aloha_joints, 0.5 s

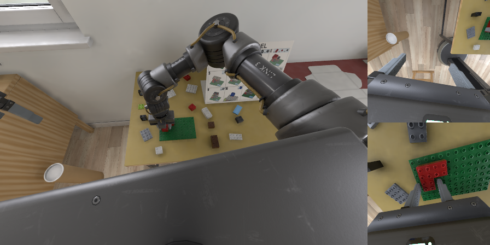R joints 89 -7 -115 98 -66 -4 22, 408 24 32, 0 0 -100, -13 -99 0, 42. L joints 147 59 -130 128 -83 29 132, 383 406 320, 0 0 -100, -33 -94 0, 110. Torso joints 750. Camera 113 -13 626, 45 -10 -89, -21 -98 0
[2.573, 1.023, -2.266, 2.233, -1.448, 0.498, 2.301, 1.00, 1.552, -0.121, -1.999, 1.708, -1.151, -0.078, 0.379, 0.38, 0.750]

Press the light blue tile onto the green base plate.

[2.572, 1.022, -2.266, 2.233, -1.447, 0.498, 2.302, 1.00, 1.637, 0.076, -1.936, 1.930, -1.206, -0.060, 0.513, 0.43, 0.750]
